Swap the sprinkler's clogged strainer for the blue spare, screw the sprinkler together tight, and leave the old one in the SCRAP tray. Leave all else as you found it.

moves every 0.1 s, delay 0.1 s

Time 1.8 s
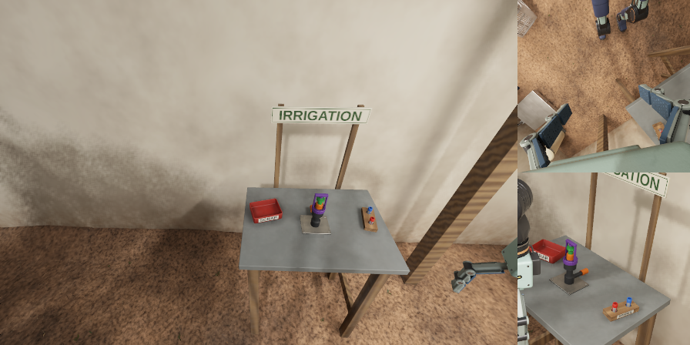C537 R629634306500600500410500543138e570512264

hold
B503499505
B510498517
B520497533
B530496549
B536495560
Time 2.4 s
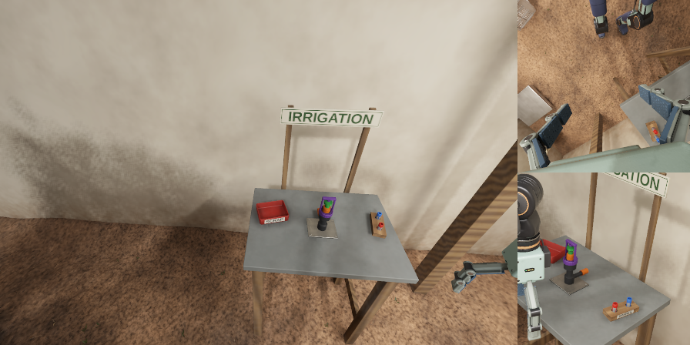C537 R629633306500600501410499543138e571512264

B540494566
B541494569
B540495566
B535496558
B529496548
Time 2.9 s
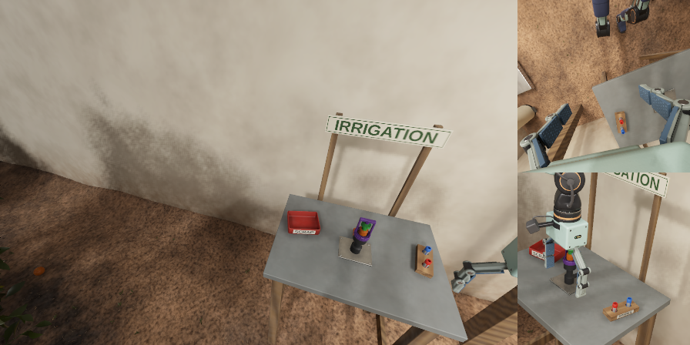C537 R629634306500600500410500543138e570512264

B520497535
B510498518
hold
hold
hold
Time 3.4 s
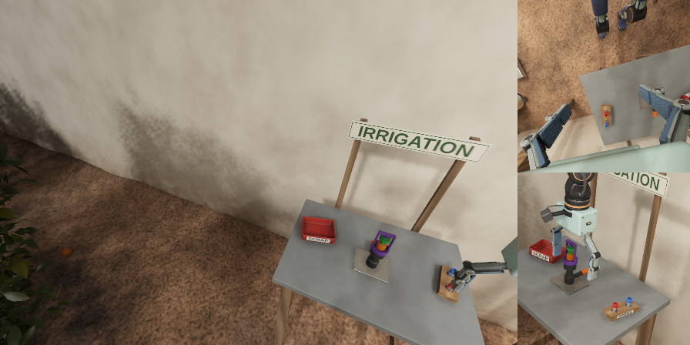C537 R629634306500600500410500543138e570512264

hold
hold
R495499511500517500494
R489498522500535500486
R485498529500545500500
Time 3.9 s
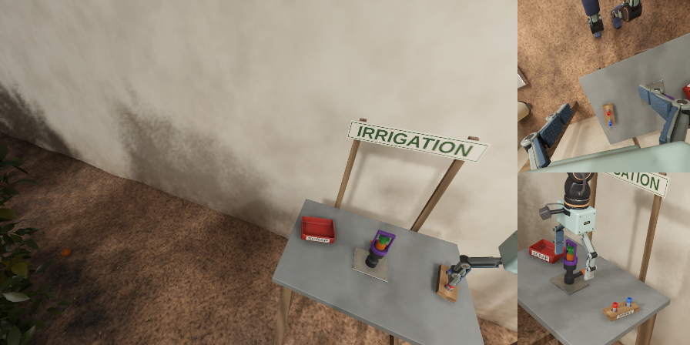C537 R626633311500600500423500564128e569512266

R484498532500551500487
R484497534500553500500
R483497535500554500488
R483497534500554500500
R483498533501555500489
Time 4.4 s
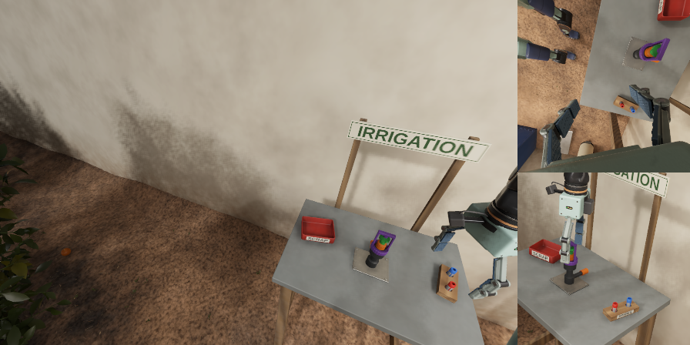C537 R618632329500600500511500599107e563515277

R484498533501553500500
R483497533500554500489
R483497535500554500500
R483497535500554500489
R484498533500554500500
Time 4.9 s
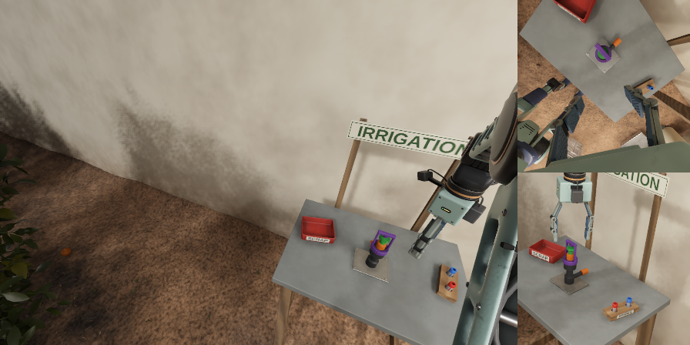C537 R609630347500600499590501544085e556520289

R484500533501554500490
R484505532501550499500
R486511528500546500497
R490515519500531500500
R496515509501515500500
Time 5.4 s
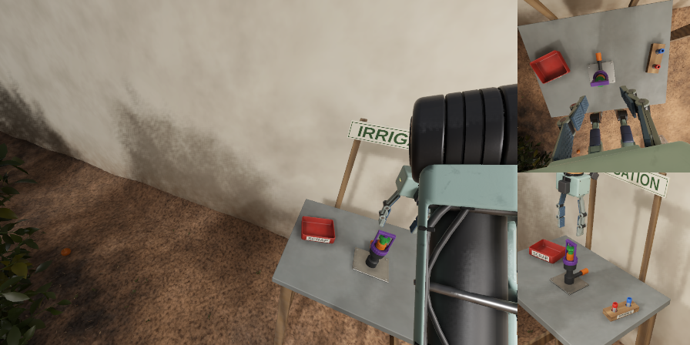C537 R601634362500600499592500461074e549529301

R499509502501505500500
hold
hold
R500500500
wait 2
R501510504500499500500
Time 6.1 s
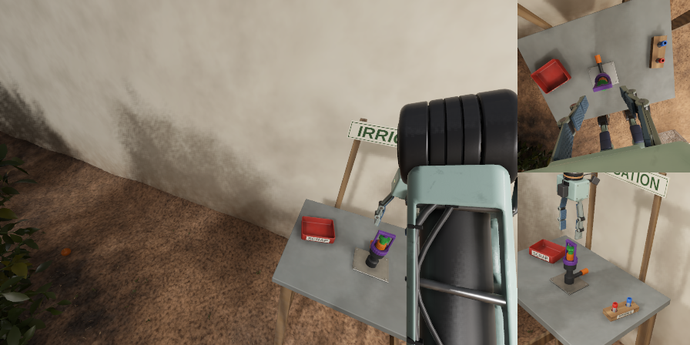C537 R601636363500600500590500457074e548530302

R502520507
R502527506500499500500
R501527502
R500524499
R500518500
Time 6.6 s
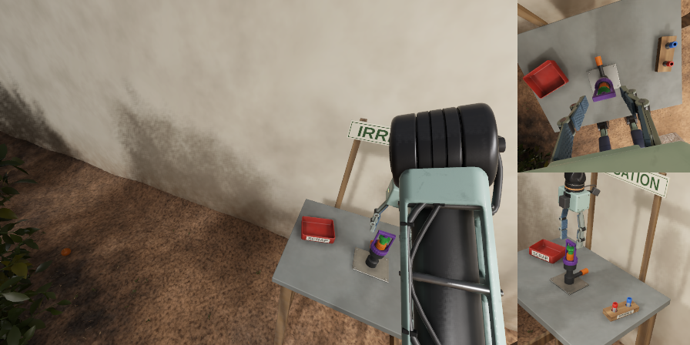C537 R601649365500600500591500458074e550535307

R500510500
hold
hold
hold
R500500501500500500464
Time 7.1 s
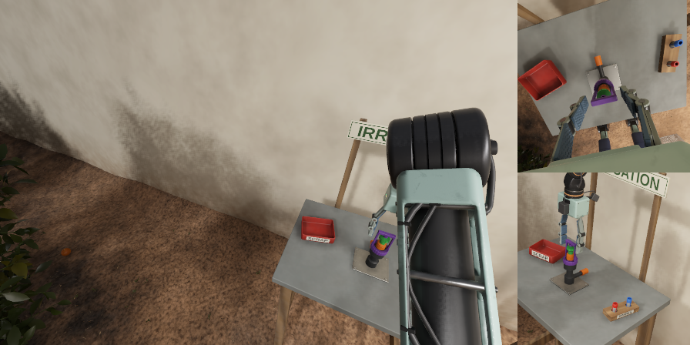C537 R601652365500600500591500458074e551536308

hold
R500500500
hold
hold
hold
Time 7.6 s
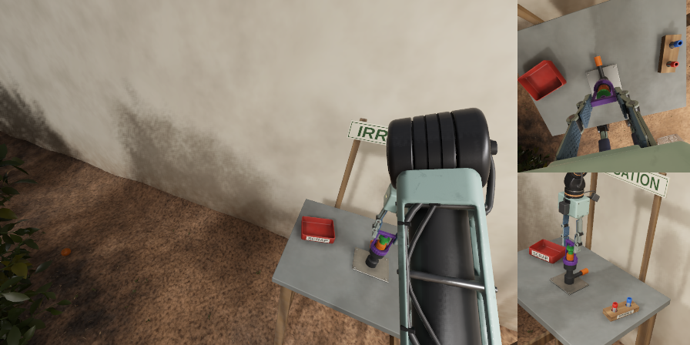C537 R601652365500600500591500458050e551536308

hold
hold
R499500500500487500500
R499500500500474500500
R500500500500466500500
R500499500500463500500
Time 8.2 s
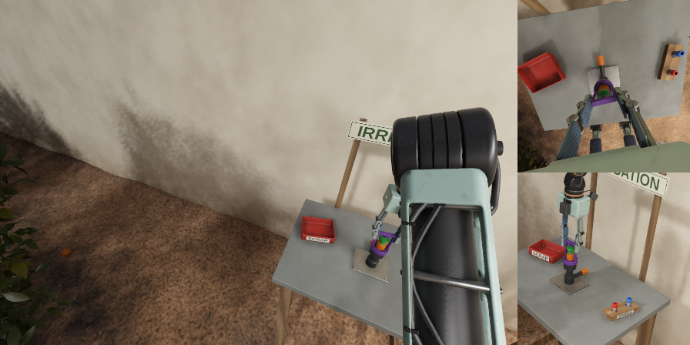C537 R601652365500600500598500481050e553536307

R500499500500455500500
R500499500500447500500
R500499500500444500500
R501499500500443500500
R501499500500443500500
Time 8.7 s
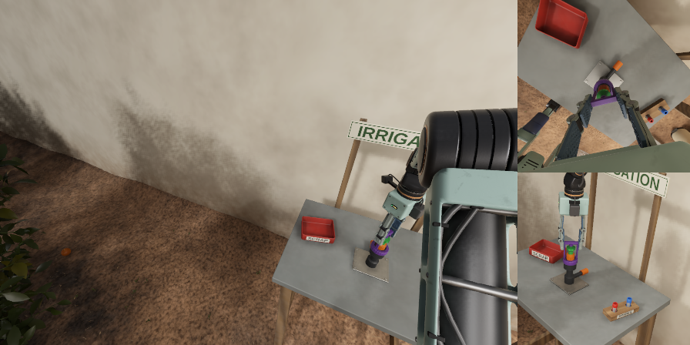C537 R601652365500600500574500568050e560533303

R501499500500444500500
R501499500500443499500
R502499500500443499500
R502499500500443500500
R502499500500443500500
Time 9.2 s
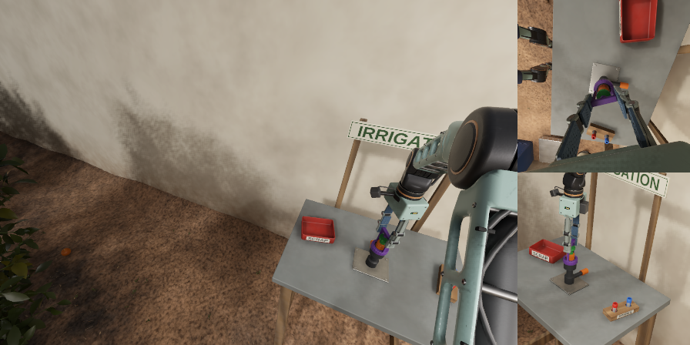C537 R601651365500600500476500597050e568532299

R502499500500444500500
R502500501499443500500
R502500501499442499500
R503500501500443499500
R503500501500443499500
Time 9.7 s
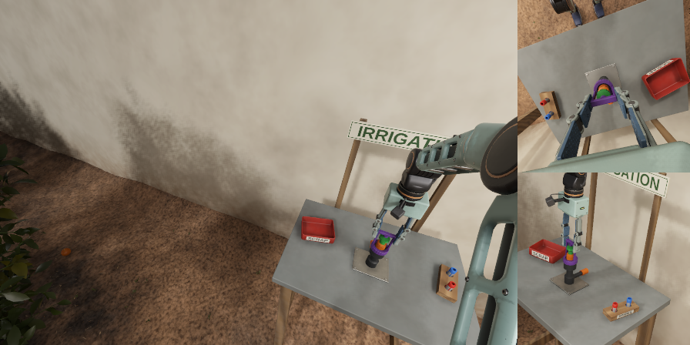C537 R601651365499600500403499526050e576533295

R502500501499444499500
R502500501499443499500
R502500501500444499500e518505492
R503500500500443500500
R503500500500443500500
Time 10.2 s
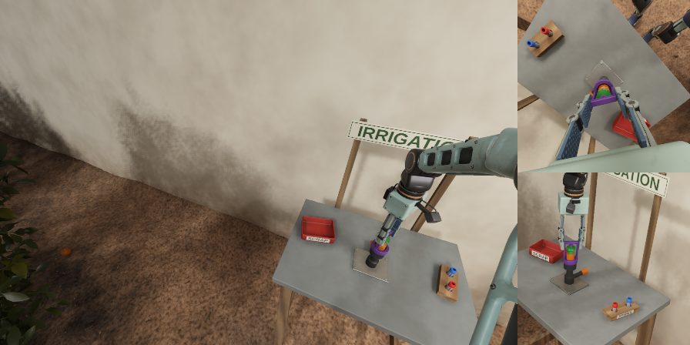C537 R601651365500600500431500428050e585535291

R503500500499443500500
R503500500499442500500
R503500500499444500500
R503500500499444500500
R503500500499443499500
